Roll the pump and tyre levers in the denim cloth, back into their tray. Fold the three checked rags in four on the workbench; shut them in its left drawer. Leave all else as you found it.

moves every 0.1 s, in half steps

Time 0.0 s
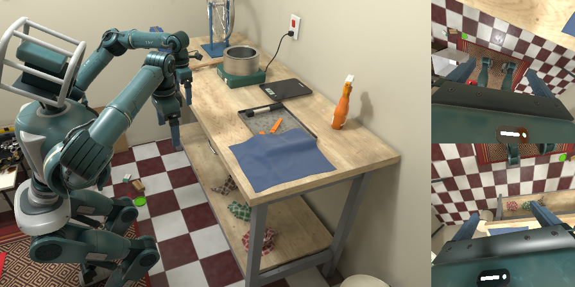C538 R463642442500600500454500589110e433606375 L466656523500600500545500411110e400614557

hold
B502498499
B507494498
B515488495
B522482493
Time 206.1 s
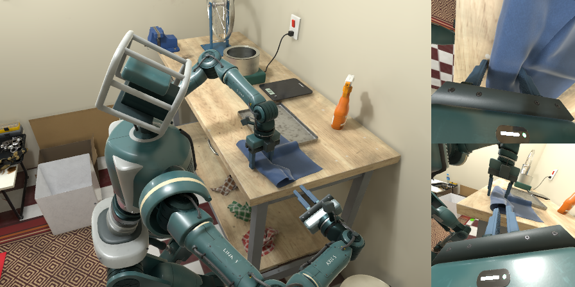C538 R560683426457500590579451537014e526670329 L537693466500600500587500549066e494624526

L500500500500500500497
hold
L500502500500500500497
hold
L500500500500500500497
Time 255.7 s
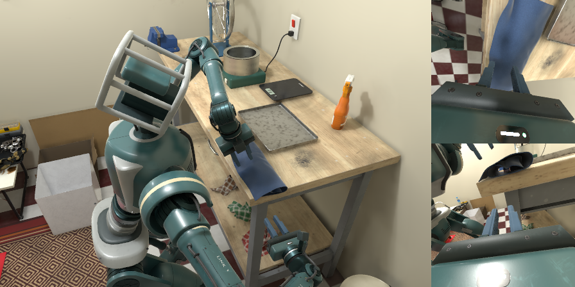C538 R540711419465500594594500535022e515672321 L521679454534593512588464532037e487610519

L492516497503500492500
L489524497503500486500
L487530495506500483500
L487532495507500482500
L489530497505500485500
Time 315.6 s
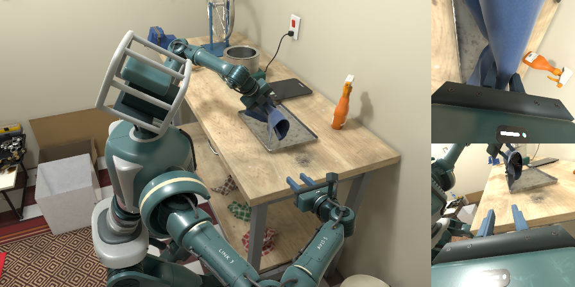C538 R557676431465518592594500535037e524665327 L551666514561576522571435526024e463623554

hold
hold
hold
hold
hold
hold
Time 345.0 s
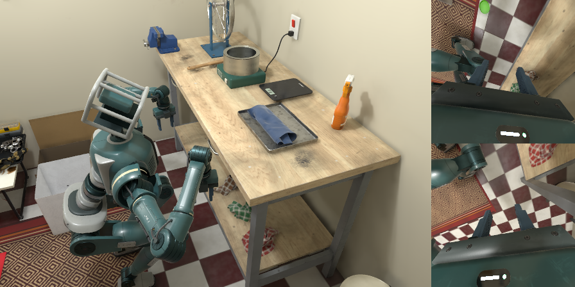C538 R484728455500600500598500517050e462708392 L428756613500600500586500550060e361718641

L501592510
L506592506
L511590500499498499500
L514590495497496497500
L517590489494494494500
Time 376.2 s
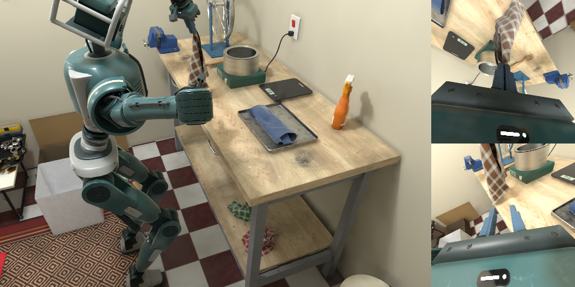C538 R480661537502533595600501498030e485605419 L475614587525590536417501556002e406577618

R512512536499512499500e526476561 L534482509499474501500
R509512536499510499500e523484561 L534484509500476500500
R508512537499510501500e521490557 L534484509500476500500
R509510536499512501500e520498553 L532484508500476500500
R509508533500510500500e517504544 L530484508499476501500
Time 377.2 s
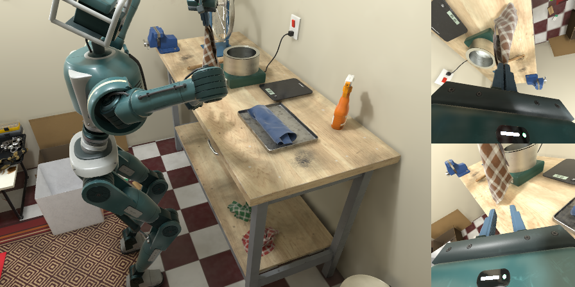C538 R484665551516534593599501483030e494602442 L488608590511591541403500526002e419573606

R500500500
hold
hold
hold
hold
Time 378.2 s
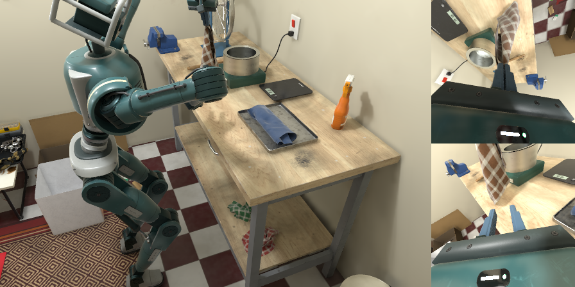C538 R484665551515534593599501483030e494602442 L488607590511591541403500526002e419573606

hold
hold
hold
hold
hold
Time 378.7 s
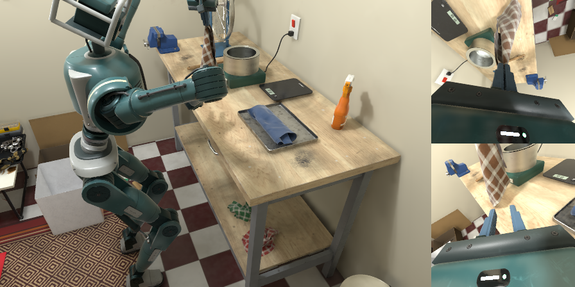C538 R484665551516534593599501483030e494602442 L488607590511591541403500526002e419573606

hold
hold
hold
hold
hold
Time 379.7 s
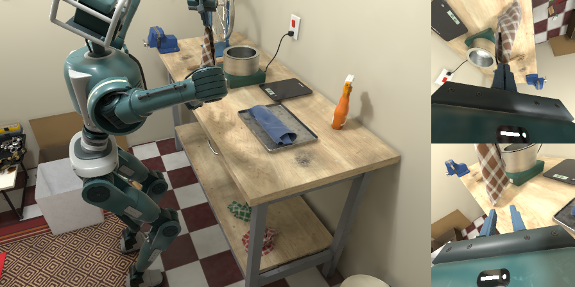C538 R484665551516534593599501483030e494602442 L488607590511591541403500526002e419573606

hold
hold
hold
hold
hold
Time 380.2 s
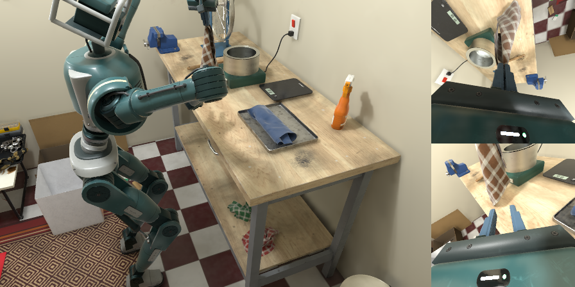C538 R484665551515534593599501483030e494602442 L488607590511591541403500526002e419573606

hold
hold
hold
hold
hold
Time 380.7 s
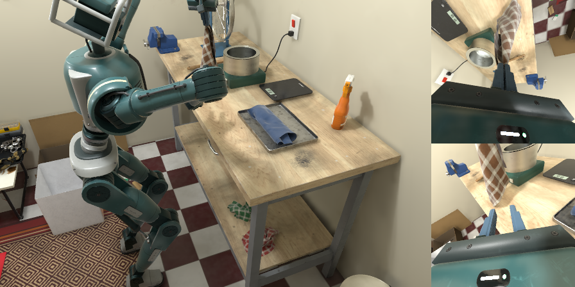C538 R484665551515534593599501483030e494602442 L488607590511591541403500526002e419573606

hold
hold
hold
hold
hold
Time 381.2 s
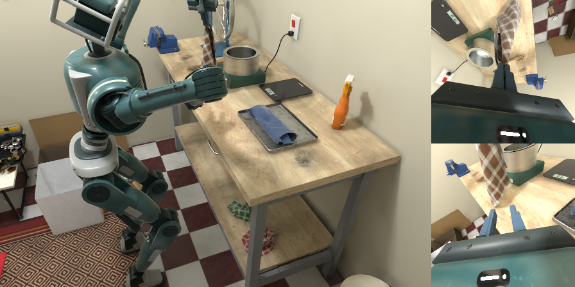C538 R484665551515534593599501483030e494602442 L488607590511591541403500526002e419573606

hold
hold
hold
hold
hold
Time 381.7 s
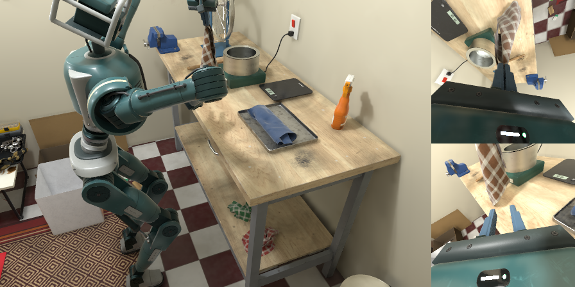C538 R484665551516534593599501483030e494602442 L488607590511591541403500526002e419573606

hold
hold
hold
hold
hold
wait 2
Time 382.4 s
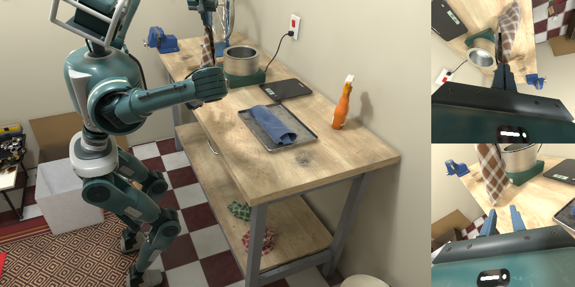C538 R484665551515534593599501483030e494602442 L488607590511591541403500526002e419573606

hold
hold
hold
hold
hold
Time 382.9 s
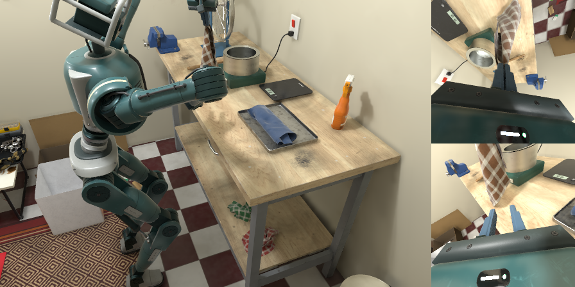C538 R484665551516534593599501483030e494602442 L488607590511591541403500526002e419573606

hold
hold
hold
hold
hold
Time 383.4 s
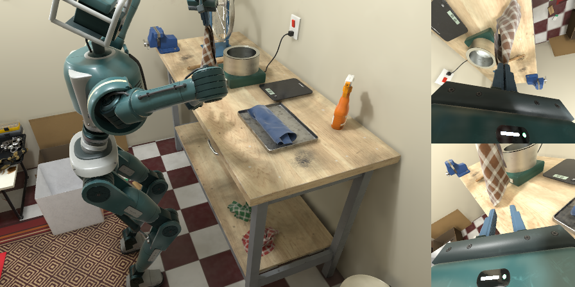C538 R484665551515534593599501483030e494602442 L488607590511591541403500526002e419573606

hold
L500500497
R502502496497498500500 L502502493499498501500
R506502489493494498500 L503504483496496501500
R512504478487490498500 L508508468496492501500e512492475
R515506469483484500500 L512510455494490500500e514486459
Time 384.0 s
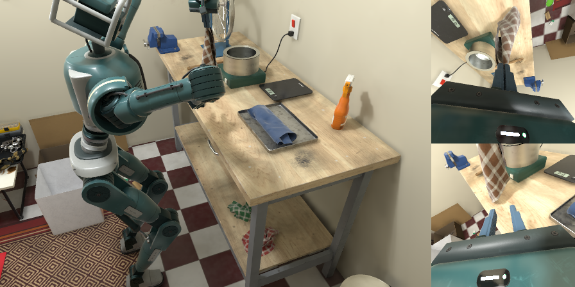C538 R486666548510541591599499489030e492600439 L490609585509592539402500522002e421572603

R518508461480480500500 L514510445493488501500e521490458
R519510457479480498500 L514512442490488501500e528498462
R522508457479480498500 L515514441490488501500
R522508457477478500500 L515514441492486500500
R521508455477478500500 L517514440490486501500
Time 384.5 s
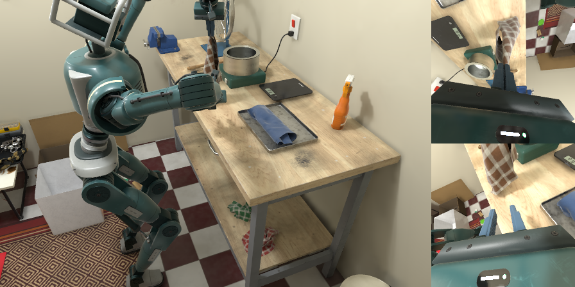C538 R491668537495556582600498508030e487599427 L493612570504594533401501511002e428572592

R522508457477478500500 L515514444490486501500
R523508458476478498500 L512518449490486501500
R526506458475478497500e499502496 L509522458492486500500
R532504461473484495500e501498501 L505526470493486501500
R539504460470490492500e501490510 L500530483494484500500
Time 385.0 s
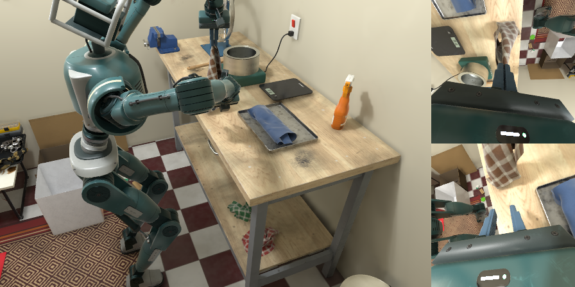C538 R499670524482576563596499528030e486600424 L496618557499597524400500496002e435574585

R542502463468492489500e502486517 L496536496494484500500
R542502465468494489500e504490521 L493538507494484500500
R537500472472494491500e507494521 L493540513496486498500
R530498479476494492500e508498520 L491540517497488500500
R522500485485496495500e508502511 L487540524
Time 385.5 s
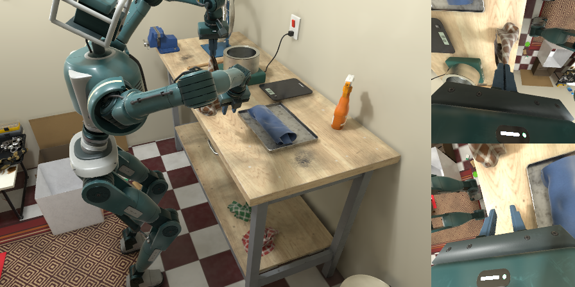C538 R509670516486591540594499534030e487597428 L494629560496598520402500483002e434576590

R516500490493500498500e506508503 L487540529
R511500495497500500500e504510499 L487538532
R509500495497500500500e504512496 L485538534e491514539
R506500497e503510497 L487536535e492516541
R504500499499500499500e504510499 L488536534
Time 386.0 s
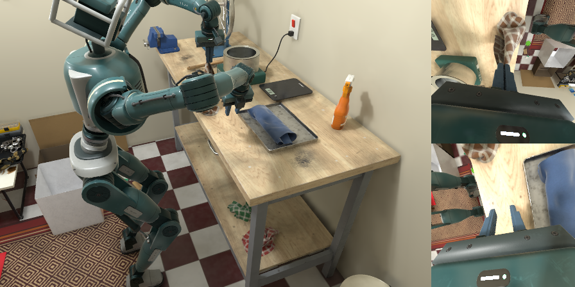C538 R512670515486592537594500534030e488600428 L490640569496598520402500483002e432579600

R504500502497500497500e504508502 L485538534
R504500504e504506504 L485536534
R501502507497500500500e505502509 L485536536
R500500508497500500500 L485534536
R500500511 L485534536
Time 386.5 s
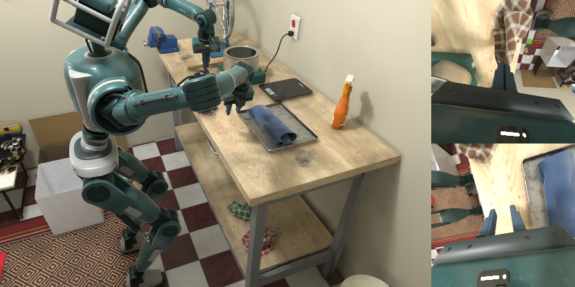C538 R513670516487593535594500534030e490601430 L486650579496598520402500483002e428582609

R500500514499500499500 L485534536
R497500517 L484532538
R495500518 L485532539
R497500520497500500500 L484530538
R497500523 L484530538
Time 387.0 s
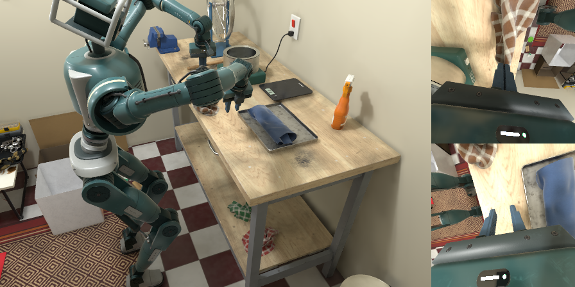C538 R512670521488593533594500534030e491600434 L482659589496598520402500483002e424586617

R494500525 L484532541
R494500525 L482532539
R495500527499500499500 L484530538e481528532
R495500527 L484530538e481536535
R495500524 L486528538e482538534
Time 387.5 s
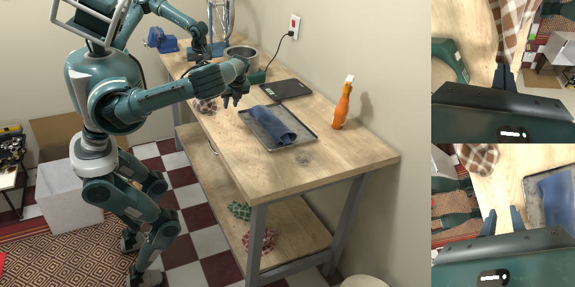C538 R511670528488594533594500535030e493599441 L478667599496598520402499483002e418593626

R497500520 L488526531
R497500514 L491520522
R497500508499500499500 L494512514
L497504506
hold
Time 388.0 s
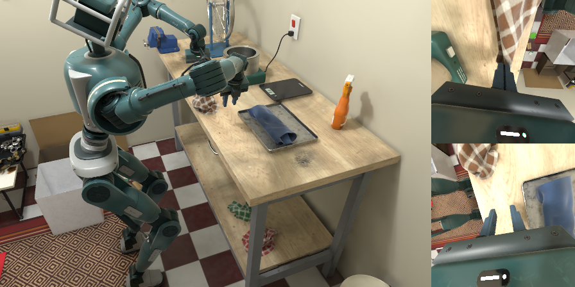C538 R510670531489594532594499534030e493598445 L476671605496598520402500483002e415598630

hold
L500500500
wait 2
R501500501 L500500500500504500500
R500500503501500501500 L500500500499510501500
R498500504503500503500 L500500503497518500500
R500500506504502502500 L498502504497526500500
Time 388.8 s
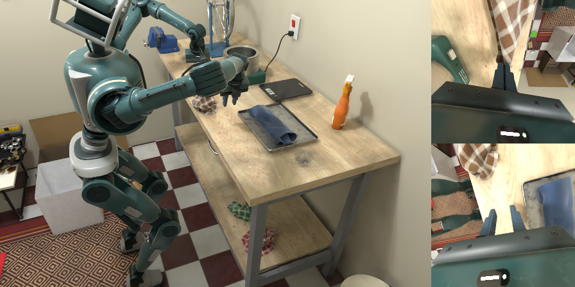C538 R510670531488594533594500534030e493599444 L476671605497598520400499490002e414598631

R501502507504502502500 L498502504496534501500
R501502507504500502500 L500502503497536503500
R500500508504500502500 L499502501497536503500
R500500508504500502500 L499502501496538501500
R498502507504502502500 L498502504496538501500
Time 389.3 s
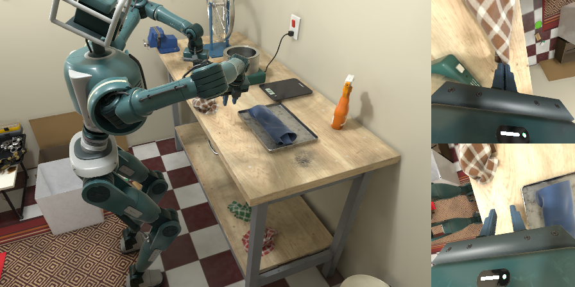C538 R510670534487592537594500534030e494600444 L475672606502599517403498524002e411601633

R500502506504502502500 L498502504496538501500
R501502507504500502500 L499502501496538501500
R500502508504500502500 L499502501496536501500e489504505
R500500508504502502500 L499504501496536501500
R500500508506502503500 L497502503496538501500
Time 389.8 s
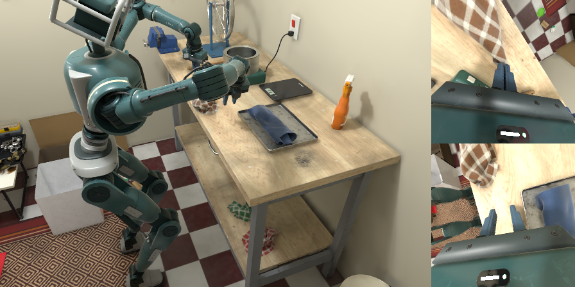C538 R510671535486591540594500533030e495602444 L475672606505599512416498554002e407603636

R500502508506500503500 L497502503497538503500
R500502508504500502500 L497502503497538503500
R498502510504502502500 L498502504496538501500
R498502513504502502500 L498502504496538501500
R498502513504500502500 L497502503496536501500
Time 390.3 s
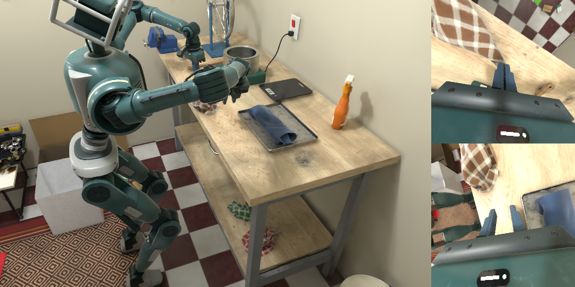C538 R510671538485588545595501531030e495604445 L474673607506600506444499583002e405607638

R500502511504500502500 L499502501497536500500
R498502513504502502500 L499502501497538500500e490504504
R497502514504500502500 L497502503499538499500
R497504517504500502500 L498502504497536497500
R497504517504500502500 L498504504499536496500
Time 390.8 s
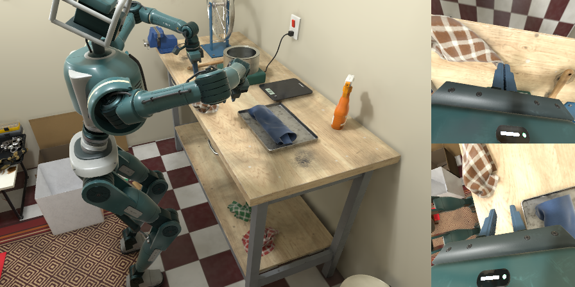C538 R509672542483586548595501531030e496605446 L474674608508600501477501597002e402609639

R497502517504500502500 L498502504497538494500
R497504520504500502500e501498513 L497502503497538494500
R495504521504500502500e501498516 L497502503499536496500
R495504521503500500500e503502514 L498502504499538496500
R497504523503500500500 L498502504497538494500
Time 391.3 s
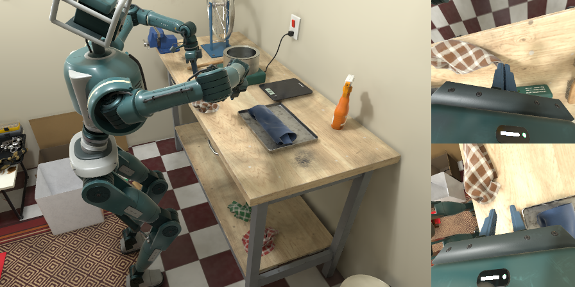C538 R508673548482584551595501531030e497606450 L473674609512599495513503599002e398612641

R495504524504500502500 L497504503497538494500
R495504524504500502500 L497504503499538496500
R495506521504500502500 L497502503499536496500
R495506521504500502500 L497502503497536494500e490502501
R495504524 L497502503497538494500
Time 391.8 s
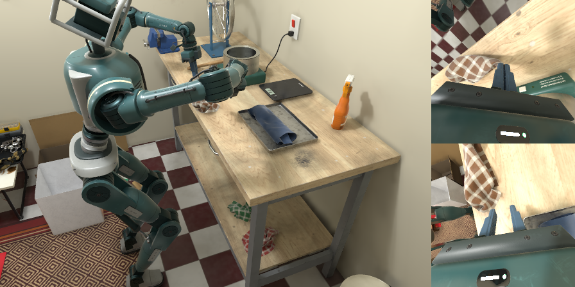C538 R507674554481582554595501531030e498608454 L473675610514598488547504588002e394615642

R495504524503500500500 L498502504499538496500
R495504524504500502500 L496502504499536496500
R495504524504500502500 L497502503500538494500
R495504521504502502500 L497502503499538496500
R495504521504502502500 L496502504499534496500
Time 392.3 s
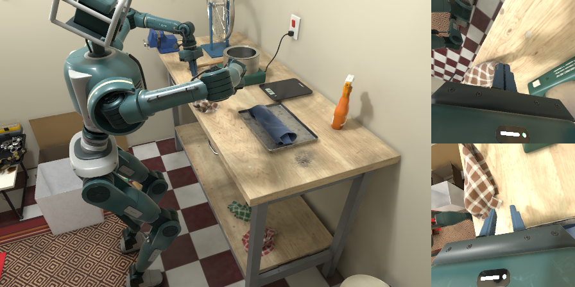C538 R505675561481580557595501531030e499610459 L472676611513598482575502566002e393617643

R495504518503500500500 L497502503497530494500
R498502513 L499502501499522496500
R500502508503500500500 L499500501499514499500
hold
R500500500500500500500 L500500500
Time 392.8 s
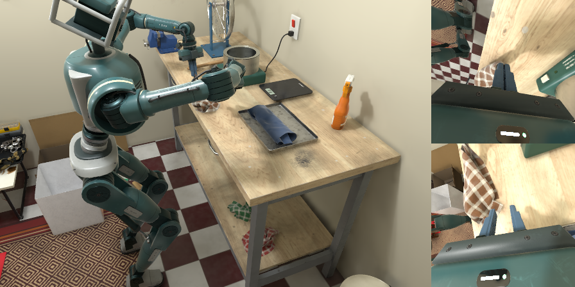C538 R505676564480579559595500531030e500612461 L471676611513597479586500551002e392618643

hold
hold
hold
hold
R498502504497500500503
R497506508493500498500 L500500500497500497500
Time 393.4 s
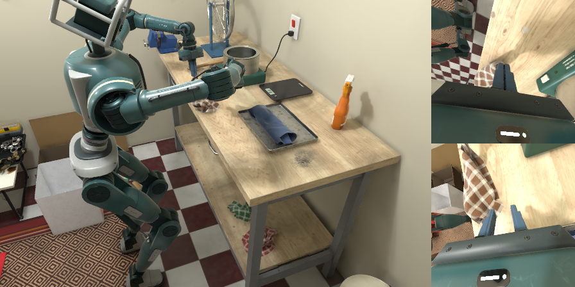C538 R505676564480579558595501531033e499612462 L471676611512597479586500551002e392618643

R495510518487500495500 L500502500493502496500
R494514525482500493500 L499502501492502494500
R492518530478500491500 L500500503489500494500
R491518531476500492500 L500500503487500493500
R491518531476500492500 L500500503486500491500
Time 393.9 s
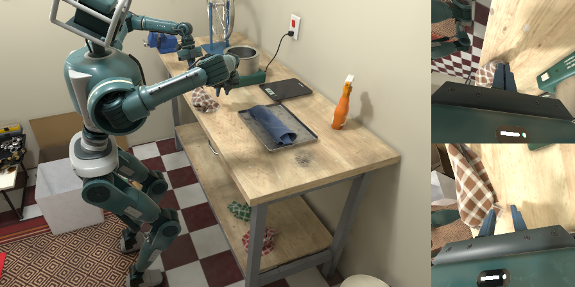C538 R503681572486590541595501531033e496608477 L471676612518593469586500550002e388621644

R491518534476500492500 L499500501487500493500
R491516531478500491500 L499500501490500493500
R494516525480500491500 L500500500490500493500
R495510518486500494500 L500500500492502494500
R497506511492500497500 L500500500494502497500
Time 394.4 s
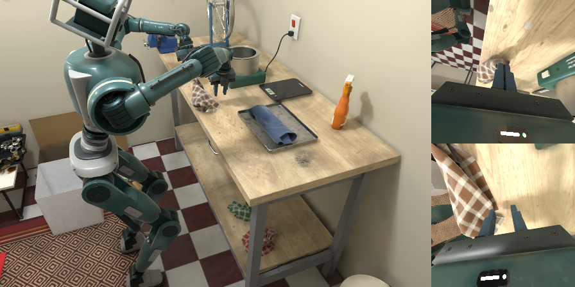C538 R501685579492597524595500531033e490608495 L471676612524589460587499550002e384623644

L500500500497500500500
hold
R500500500500500500500
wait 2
R500502500
R500506500
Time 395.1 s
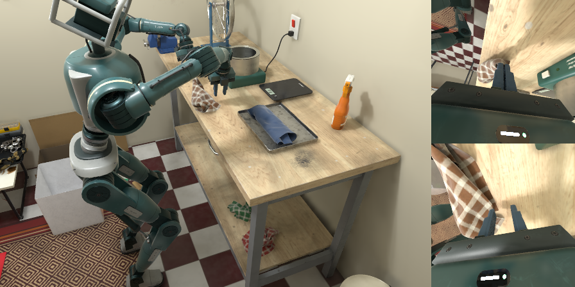C538 R501685579492597523595500531033e489609496 L471676612524588459587500550002e383624644

R499514501
R500518503
R500522503e497506508
R497524503
R494522503
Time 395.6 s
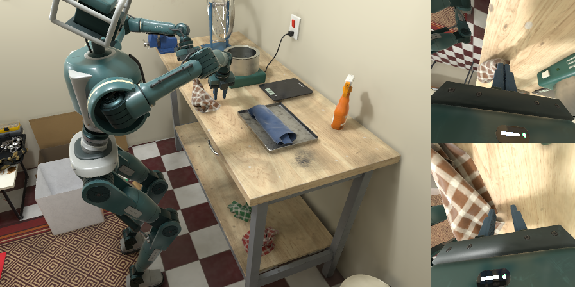C538 R500691580492597523595500531033e489611498 L471676612524588460587500550002e383624644

R493518501
R489510497
R486504494
R486500494
R487500495
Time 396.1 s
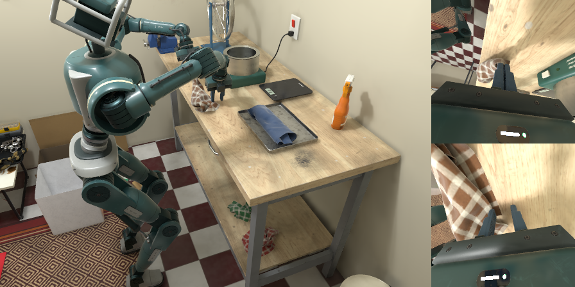C538 R497693579492597523595500531033e489611498 L471676612524588459587500550002e383624644

R492500497
hold
R499502499
hold
hold
hold
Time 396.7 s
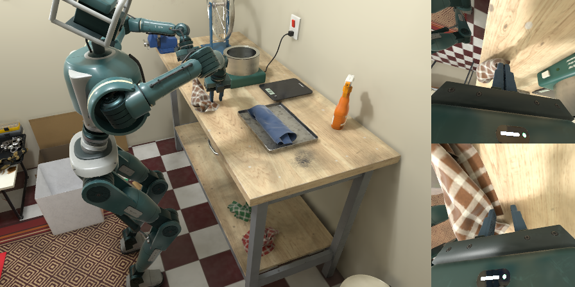C538 R496693578492597523595500531033e489610497 L471676612523588459587500550002e383624644

R501500501
R503500503
R506500503
R508500503
R511502503
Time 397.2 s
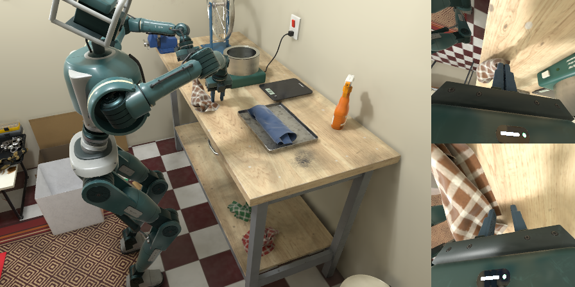C538 R498693579492597523595500531033e489611498 L471676612524588460587500550002e383624644

R511504503
R504504502499502499500
R497504500
R492504497500500500500
R490502496
